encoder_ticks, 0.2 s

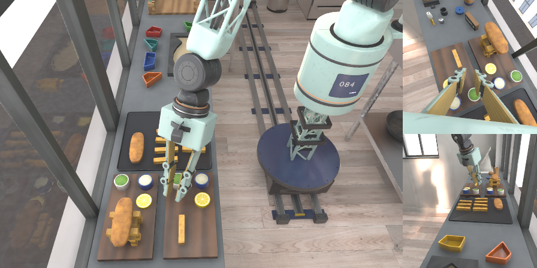R joints 54 48 105 74 12 -96, 615 -689 88, 39 -21 -90, -48 -87 -1, 26. Torso joints 222. Camera 1009 -631 793, -64 3 -76, 3 100 1
2660,2596,3241,2889,2180,957,26,222

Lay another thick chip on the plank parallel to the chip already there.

2654,2582,3276,2872,2094,1122,26,222
